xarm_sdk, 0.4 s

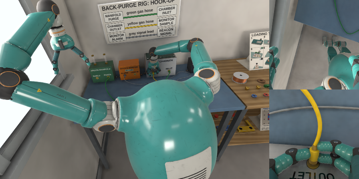R 599 -192 40, 17 -4 -98, 14 99 -2, 8, tips 0 -13 128, 12 11 129, -12 12 130. L 278 339 426, 0 0 -100, 0 -100 0, 126, tips 0 75 145, 12 -74 147, -12 -74 147. Base. Camera -377 198 723, 77 -16 -62, -29 -95 -10
right.set_servo_cartesian([599.3, -192.4, 39.9, -179.0, 10.1, 172.3])
right.set_gripper_position(51)
right.move_thumb(0.0, -13.2, 127.7)
right.move_index(11.5, 11.3, 129.4)
right.move_middle(-11.5, 11.6, 130.2)
left.set_servo_cartesian([277.7, 338.9, 426.1, 179.9, -0.2, 0.0])
left.set_gripper_position(850)
left.move_thumb(0.0, 75.1, 145.4)
left.move_index(11.5, -74.1, 146.5)
left.move_middle(-11.5, -74.1, 146.5)
base.move(0.0, 0.0, 0.0)

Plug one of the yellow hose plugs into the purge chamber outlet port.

right.set_servo_cartesian([611.6, -196.1, 39.9, -179.0, 10.3, 172.1])
right.set_gripper_position(0)
right.move_thumb(0.0, 2.7, 116.9)
right.move_index(11.5, -1.9, 121.7)
right.move_middle(-11.5, -3.7, 121.6)
left.set_servo_cartesian([280.0, 338.5, 425.7, 180.0, -0.1, 0.0])
base.move(0.1, 0.0, 0.0)
